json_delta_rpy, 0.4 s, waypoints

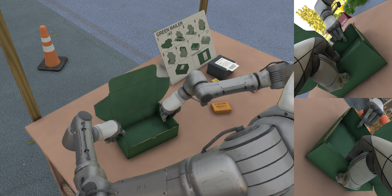R 572 -87 46, 26 -5 -96, 23 97 1, 0, tips 16 37 133, 18 58 133, 7 50 65, -11 47 61. L 630 150 57, 16 -41 -90, 22 90 -38, 0, tips 17 -42 131, 19 -61 134, 7 -48 68, -11 -47 60. Base. Camera 24 559 938, 54 -51 -67, -69 -73 0

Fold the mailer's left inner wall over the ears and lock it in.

{"right": {"position": {"x": -0.5, "y": -1.8, "z": -6.7}, "rotation": {"roll": 0.4, "pitch": 0.3, "yaw": 0.0}, "thumb": {"thumb_x": 0.0, "thumb_y": 13.0, "thumb_z": -3.7}, "index": {"index_x": 1.8, "index_y": -8.6, "index_z": -3.0}, "middle": {"middle_x": 0.1, "middle_y": -1.4, "middle_z": 3.0}, "ring": {"ring_x": 0.0, "ring_y": -0.2, "ring_z": 0.7}}, "left": {"position": {"x": -0.5, "y": -4.1, "z": -7.9}, "rotation": {"roll": 13.8, "pitch": -3.3, "yaw": -0.5}, "thumb": {"thumb_x": 0.9, "thumb_y": -21.6, "thumb_z": -9.8}, "index": {"index_x": 2.4, "index_y": 20.5, "index_z": -9.6}, "middle": {"middle_x": -0.1, "middle_y": -0.1, "middle_z": 0.8}, "ring": {"ring_x": 0.0, "ring_y": 0.1, "ring_z": 0.3}}}
